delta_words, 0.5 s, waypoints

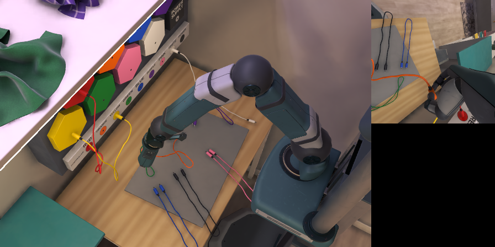R -124 1186 668, -21 74 64, -35 55 -76, 2, tips 18 34 107, 19 57 109, 6 45 63. Base. Camera 1493, 1 83 55, 100 -1 0

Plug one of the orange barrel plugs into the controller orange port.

R left 108 down 7 away 61 cw 4 close 2t502520488i504481487m500500501 B500500500
